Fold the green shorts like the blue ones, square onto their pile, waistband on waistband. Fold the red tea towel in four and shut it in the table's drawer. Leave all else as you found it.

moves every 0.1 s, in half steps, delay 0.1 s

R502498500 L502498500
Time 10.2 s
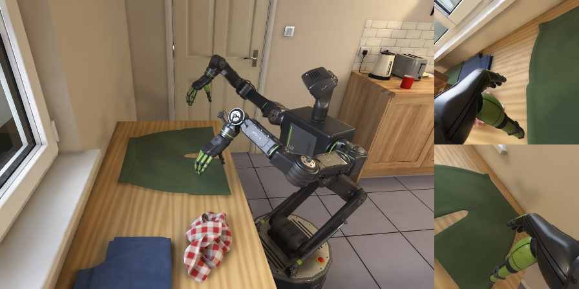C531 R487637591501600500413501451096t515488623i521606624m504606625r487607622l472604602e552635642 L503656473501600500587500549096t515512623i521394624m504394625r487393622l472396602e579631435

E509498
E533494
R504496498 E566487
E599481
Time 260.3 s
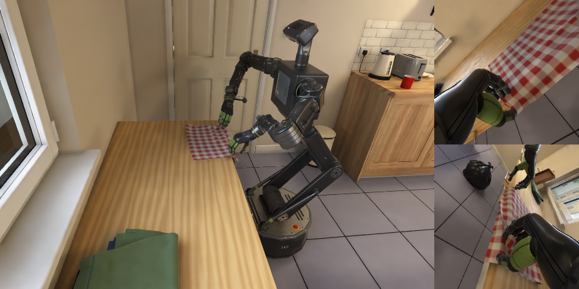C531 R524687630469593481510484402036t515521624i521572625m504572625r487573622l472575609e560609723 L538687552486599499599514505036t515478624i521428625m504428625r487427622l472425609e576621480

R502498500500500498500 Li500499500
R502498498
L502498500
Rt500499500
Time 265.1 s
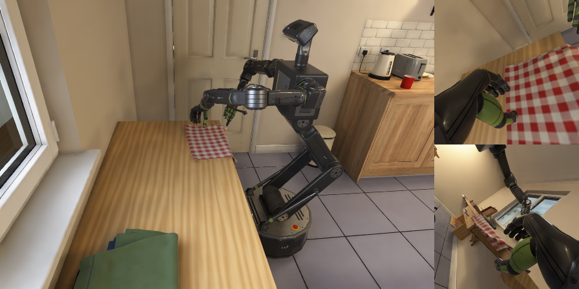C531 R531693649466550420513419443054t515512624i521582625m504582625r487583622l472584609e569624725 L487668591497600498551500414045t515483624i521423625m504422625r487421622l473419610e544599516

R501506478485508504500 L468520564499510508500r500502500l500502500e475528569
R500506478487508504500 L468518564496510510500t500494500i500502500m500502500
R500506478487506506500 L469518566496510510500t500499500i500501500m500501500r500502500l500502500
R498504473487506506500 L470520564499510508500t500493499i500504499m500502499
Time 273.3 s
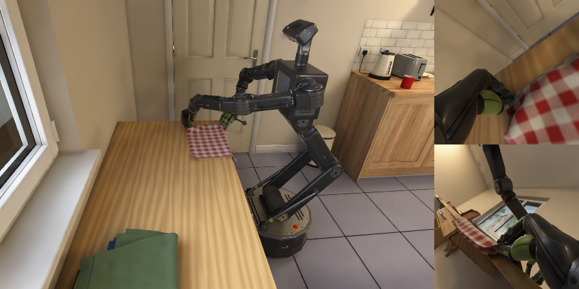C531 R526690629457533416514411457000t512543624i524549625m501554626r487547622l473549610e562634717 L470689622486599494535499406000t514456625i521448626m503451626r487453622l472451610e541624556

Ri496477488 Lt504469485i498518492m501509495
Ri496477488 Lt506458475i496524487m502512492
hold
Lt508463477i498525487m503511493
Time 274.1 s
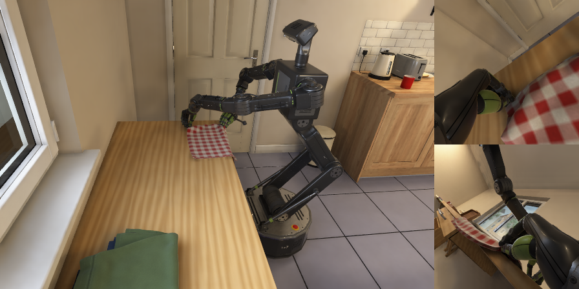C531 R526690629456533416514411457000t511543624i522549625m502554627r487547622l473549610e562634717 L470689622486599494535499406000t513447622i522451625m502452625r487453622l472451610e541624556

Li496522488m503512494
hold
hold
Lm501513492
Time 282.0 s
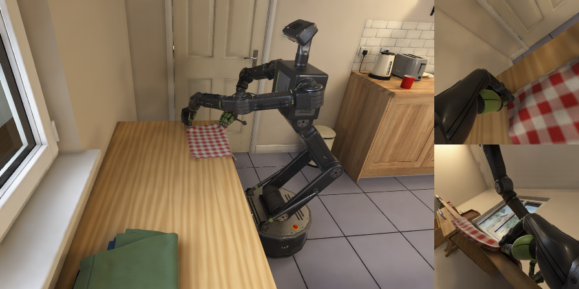C531 R526690629456533416514411457000t511543624i522549625m502554627r487547622l473549610e562634717 L470686622487599494535499406000t514446622i522449625m503450626r487450622l472448610e540622556

Lt499510502i500501500
Li501501501
Lt498508502m499500500
Lt498508502
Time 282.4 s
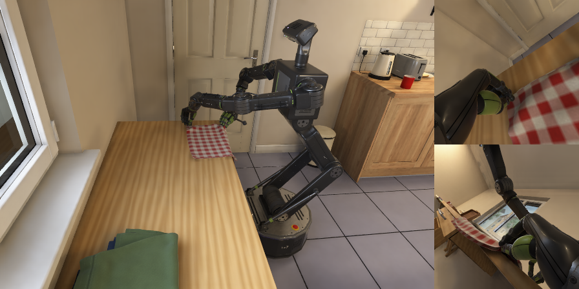C531 R526690629456533416514411457000t511543624i522549625m502554627r487547622l473549610e562634717 L470686622487599494535499406000t514447621i524450625m504451625r487449622l472448610e540622556

Lt497509502i501499501
Li501498501
Lt497508502
Lt497509502m500498501
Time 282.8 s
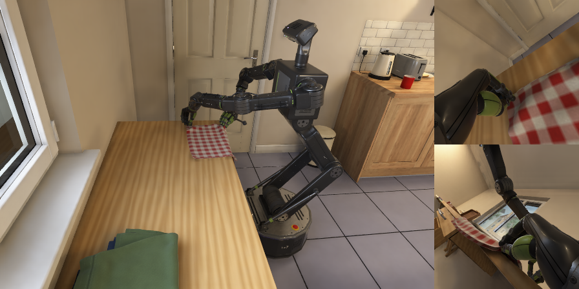C531 R526690629456533416514411457000t511543624i522549625m502554627r487547622l473549610e562634717 L470686622487599494535499406000t514449620i524451625m503452625r487449622l472448610e540622556

Lt497508502
Li501498501
Lt496507502
L502494498504502499500t496509502i502496501m500496501r500498500l500498500
L503488496511504496500t496518503i503488503m499488502r500491501l500493500
L505484497515504492500t495521503i503487503r500489500l500490500
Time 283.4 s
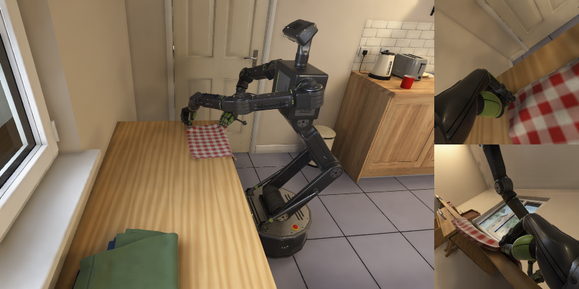C531 R526690629456533416514411457000t511543624i522549625m502554627r487547622l473549610e562634717 L470685622488599498533502406000t514451619i525450626m503450625r487446622l472445610e540623555

L505482497517506493500t495523503i502485502m499488502
L505486497513506494500t499513501i500488501m501491500r500493499l500493500
L502490498t502508500i498489499m500491500r500495500l501492500
L504492501t503506500i498490498m501492499r500492500l501492500
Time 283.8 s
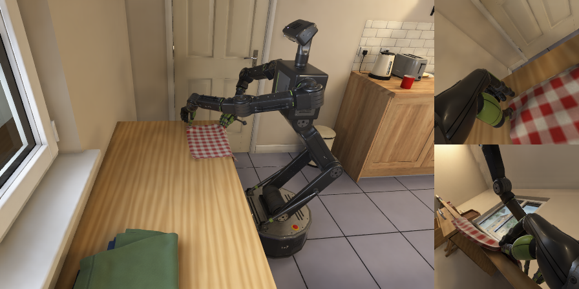C531 R526690629457534416514411457000t511543624i522549625m502554627r487547622l473549610e562634717 L471683623493599507530509405024t510474623i526435629m503435627r487436621l472435610e541624555

Lt503505501i499490499m501494499r500493500l500492500
L502494498t502506501i499492499m501493499r500492500l500492500
L502494498i498495499r500494500l500493500
L504494499
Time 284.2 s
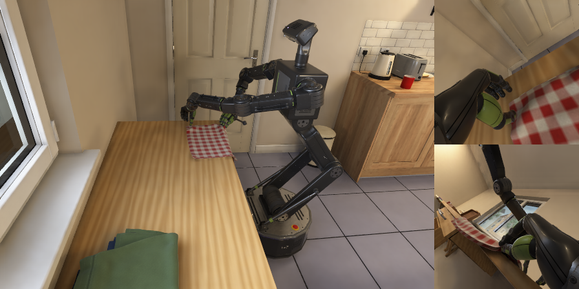C531 R526690629456533416514411457000t511543624i522549625m502554627r487547622l473549610e562634717 L471682623493599507530509405040t513481624i524426627m503427626r487426621l473424610e540624555

Lt501501500
L502502498i499500500
L504512499
L504518499t501500501
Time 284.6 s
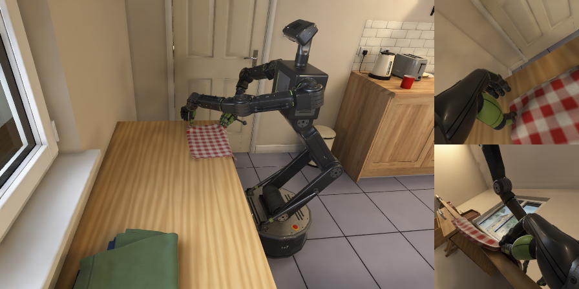C531 R526690629456533416514411457000t511543624i522549625m502555627r487547622l473549610e562634717 L471683623493599507530509405042t514482624i522425626m503425626r487425622l473423610e541624555

L502520498i499500499
L504516499
L504508499
L502504498
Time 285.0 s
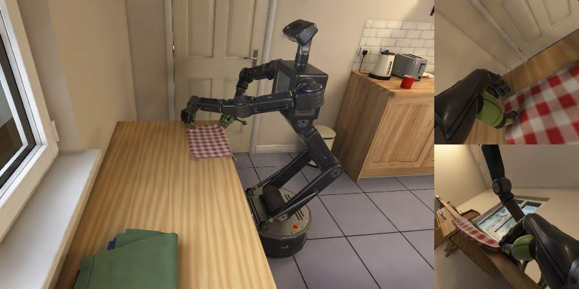C531 R526690629456533416514411457000t511543624i522549625m502555627r487547622l473549610e562634717 L471687623493599507530509405041t515482624i521425625m503425626r487425622l473423610e541626557

L502504498
L502504498
L504502499
L505502497
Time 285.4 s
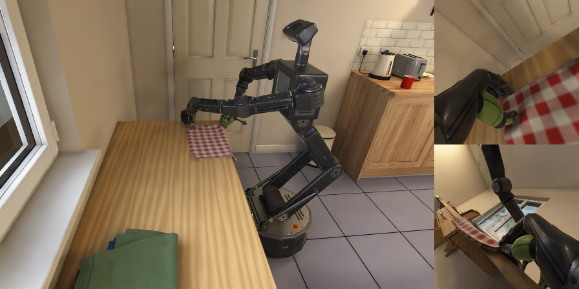C531 R526689629456533416514411457000t511543624i522549625m502555627r487547622l473549610e562634717 L471688623492599507530509405042t514482624i521425625m503425626r487425622l473423610e542627558

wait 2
Lt501500500
hold
L502502498498500500500
L504502499496500499500
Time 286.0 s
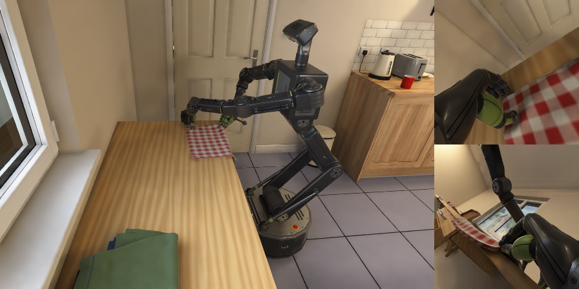C531 R526690629456533416514411457000t511543624i522549625m502555627r487547622l473549610e562634717 L471688623493600506530508405041t515481624i521425625m503425626r487425622l473423610e542627559

L504504499494500499500t501500500
L502504498494500497500
Lt501497500i500501500m501501500r500506500l500506500
L504502499t501489498i500505499m501504499
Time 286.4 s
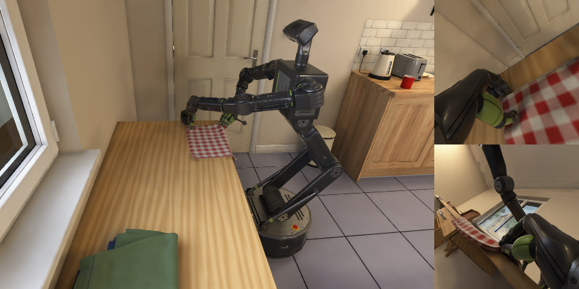C531 R526689629456533416514411457000t511543624i522549625m502555627r487547622l473549610e562634717 L471689623494600502530504405040t515480624i521425625m504426626r487426622l473424610e542625563

L504502499504500503500t500497500i500504500r500503500l500503499
L504502499506500503500t501490498i500505499m500504499r500502500l500502499
L502502498506500503500t502477494i500512498m500507499r500503500l500502500
L502502500508500503500t504464485i499519495m500511497l500503500
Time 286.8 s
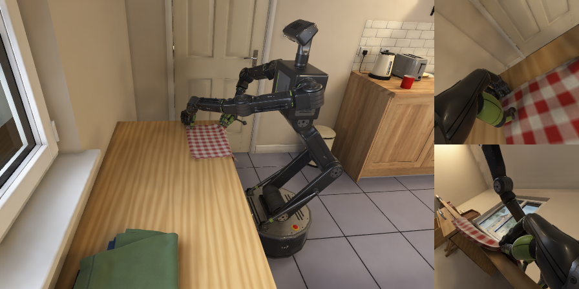C531 R526689629456534416514411457000t511543624i522549625m502555627r487547622l473549610e562634717 L471689623493600504530506405022t515468622i521433624m504431624r487431622l473429609e542627560

L502500500508500501500t504468486i499518495m500511497r500504500l500504500
L502498498506500501500t502482492i500513496m500509498r500506500l500506500
Lt502488495l500506500
L502498498504500503500t502491497i500512497r500505500l500505500
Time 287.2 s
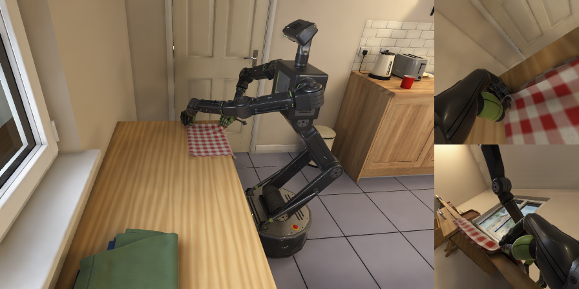C531 R526689629456533416514411457000t511543624i522549625m502555627r487547622l473549610e562634717 L470689623492599509530511405000t517452618i521438624m504438624r487437622l472435609e542628559

L502498500m500507498r500504500l500504500
L502498500504500501500t501493498i499511497m500506499r500504500l500503500
L502498500504500501500t501488495i499514495m500507498r500503500l500503500
L502500498504500501500t501489496i499513496r500503500l500503500
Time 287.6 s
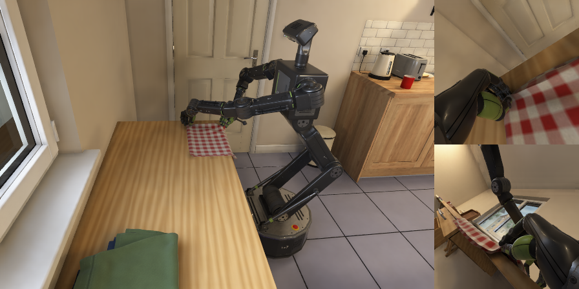C531 R526689629456533416514411457000t511543624i522549625m502555627r487547622l473549610e562634717 L470689624491599511530514406000t517452619i521439625m504440624r487442622l472439609e542629558

L502500498506500503500t502481490i499518493m501510496
L502500498508500503500
L502500498508500501500t503478488i499521492m501511496r500501500l500501500
L504500499508500503500t503478487i499521491r500501500
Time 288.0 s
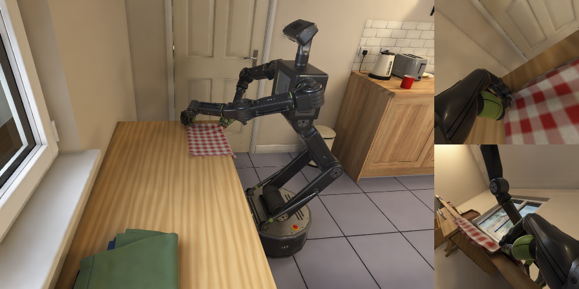C531 R526689629456534416514411457000t511543624i522549625m502555627r487547622l473549610e562634717 L470689624489598516530519406000t517452619i521438625m504440625r487444622l472442609e543630556

L505500497510500504500t503477487i499522491m500512495l500502500
L503502494514502504500i499523491r500502500
L503502494512502504500
Lt504476486i501524490m501512495l500501500
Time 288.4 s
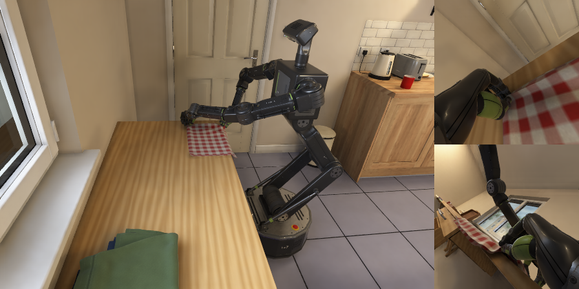C531 R526689629456533416514411457000t511543624i522549625m502555627r487547622l473549610e562634717 L470689624487596524528527408000t516451619i517438625m504441625r487446622l472444609e543634552

Lm501512495r500501500
Li500524490m501513495r500501500l500501500
Ll500501500
Lt497474485i488521491r500501500l500502500
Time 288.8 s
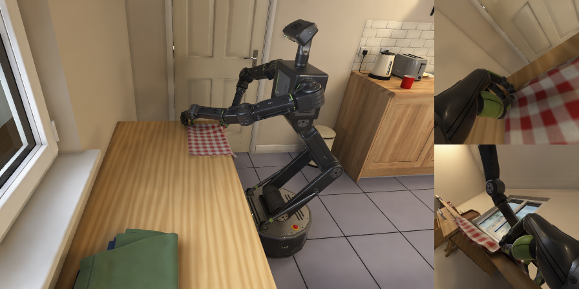C531 R526689629456533416514411457000t511543624i522549625m502555627r487547622l473549610e562634717 L470689624486596525528528408000t525452619i532440626m504444625r487447622l472445609e543634551

Lr500501500
Li492524490
Lt501477486i501527489m500506497r500501500
hold
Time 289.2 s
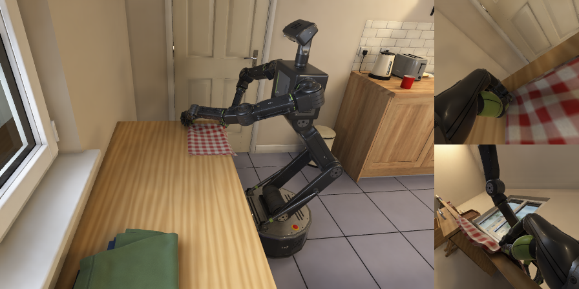C531 R526690629456533416514411457000t511543624i522549625m502555627r487547622l473549610e562634717 L470689624487596525528527408000t520447618i516437626m504451622r487448622l472446609e543634551

Lr500501500
Lt498478486i500528488r500501500l501501500
Lt498478486r500501500
hold
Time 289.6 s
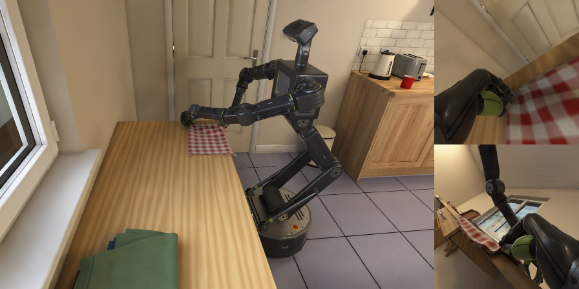C531 R526689629456533416514411457000t511543624i522549625m502555627r487547622l473549610e562634717 L470689624487596525528527408000t521447618i519437626m504455620r487449622l473447609e543634551

hold
hold
R502490500502500500500 L503492496e497492493
R504480503504500499500 L505482495e495486483
R505470505509500497500 L506468491502500500500e494484473
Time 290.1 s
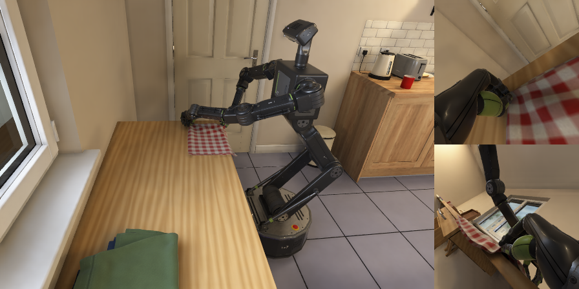C531 R526688629457535417513411456000t511543624i522549625m502555627r487547622l473549610e563633719 L470688623487596524528527408000t521447618i518437626m504455620r487449622l473447609e543633549

R507462505511500498500 L504460488
R508462499511500496500 L505460483502500500500
R506462491513500494500 L507460481504502501500
R504462486513498494500 L508464477506502501500
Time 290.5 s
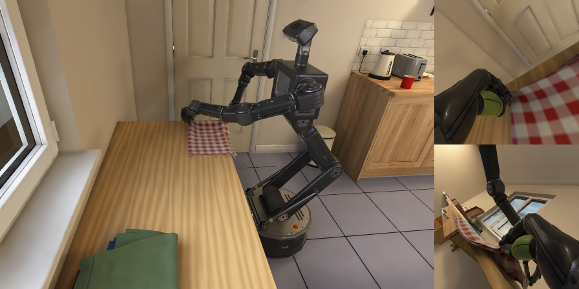C531 R527680629458544421510415448000t511544624i522549625m502554627r487547622l473549610e567624724 L471680620487596526528529408000t521447618i518437626m504455620r487449622l473447609e542630542

R504462485513498496500 L506464477506502503500
R505464481515498494500 L504464474504502503500
R506466477515498494500 L506466473504502501500
R506466473515498494500 L509468471504502501500
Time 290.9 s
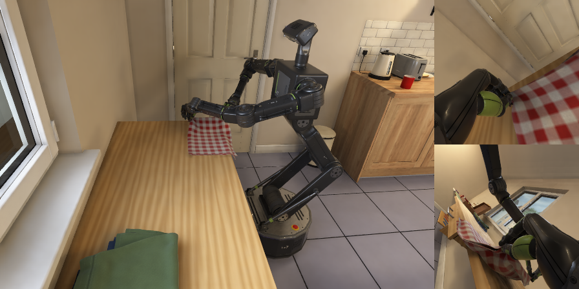C531 R528673625461554425508421439000t511544624i522549625m502554627r487547622l473549610e570619727 L472673615485594530526532409000t521447618i518437626m504455620r487449622l473447609e542628534

R505466470517496495500 L507468469504504501500
R505466470517496495500 L507468469
R507466471515498494500 L507470471504502501500e502486472
R507466471515498496500 L507470471504504501500
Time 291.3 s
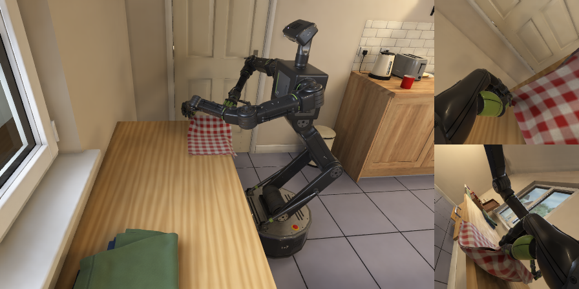C531 R529667619466565432506429430000t511544624i522549625m502554627r487547622l473549610e571615727 L473666609486594532524535409000t521447618i518437626m504455620r487449622l473447609e543626526

R505466468517498495500 L507470469504504501500
R505468466517498495500 L507472469504502501500
R508468465519496495500 L505472468504502501500
R508468465521496495500 L505472466504502501500
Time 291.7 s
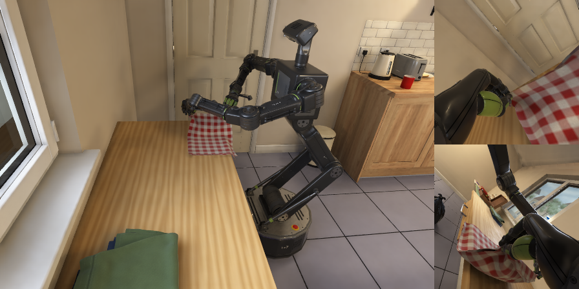C531 R530661613470575441505439421000t511544624i522549625m502555627r487547622l473549610e566611726 L474660602486593535522538410000t521447618i518437626m504455620r487449622l473447609e545624520

R506468464521498495500 L507472467506502503500
R506470464521498493500 L507474467506502501500
R506472464521498495500 L507476469506502501500
R506476464521498497500 L505480468506502501500
